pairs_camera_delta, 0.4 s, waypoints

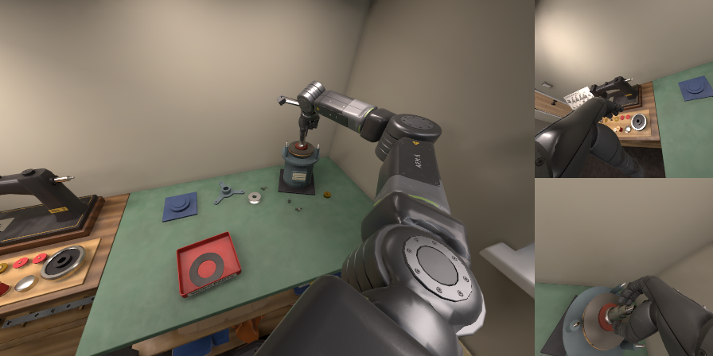R 153 -182 803, -1 76 66, 26 -63 73, 29, tips 15 23 124, 24 66 125, 5 68 125, -10 42 57, -22 41 52. L -479 46 300, 0 76 65, 69 47 -54, 96, tips 15 12 123, 21 -106 124, 4 -106 125, -13 -107 122, -28 -104 102. Base. Head -44 40. Camera 652, 1 -76 -65

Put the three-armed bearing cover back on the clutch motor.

R: position x=-5 y=-31 z=-28 rotation rx=+0.1 ry=-0.2 rz=-0.6 grip=+31 thumb thumb_x=+0 thumb_y=-14 thumb_z=+0 index index_x=+0 index_y=+18 index_z=+0 middle middle_x=+1 middle_y=+17 middle_z=+0 ring ring_x=+0 ring_y=-1 ring_z=+7 little little_x=+1 little_y=-1 little_z=+5 | L: position x=+0 y=+0 z=-1 rotation rx=+0.1 ry=+0.0 rz=+0.0 | base forward=+0 left=+0 turn_left=+0.0
